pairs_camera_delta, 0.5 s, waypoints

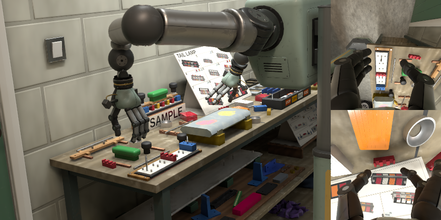R 277 -46 2263, -28 84 47, -75 11 -66, 69, tips 0 -44 145, 23 102 129, 0 42 147, -23 101 131. L -115 72 1485, 7 96 27, -79 -11 61, 68, tips 0 43 145, 23 -41 146, 0 -43 147, -23 -42 147. Base. Camera 585, -6 -97 -25

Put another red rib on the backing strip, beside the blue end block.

R: position x=+2 y=+30 z=+7 rotation rx=+0.1 ry=+0.0 rz=+0.1 grip=-28 thumb thumb_x=+0 thumb_y=+10 thumb_z=+0 index index_x=+0 index_y=+1 index_z=+1 middle middle_x=+0 middle_y=-10 middle_z=+0 ring ring_x=+0 ring_y=+2 ring_z=-2 | L: grip=+1 thumb thumb_x=+0 thumb_y=+1 thumb_z=+0 index index_x=+0 index_y=+0 index_z=+0 middle middle_x=+0 middle_y=+0 middle_z=+0 ring ring_x=+0 ring_y=+0 ring_z=+0
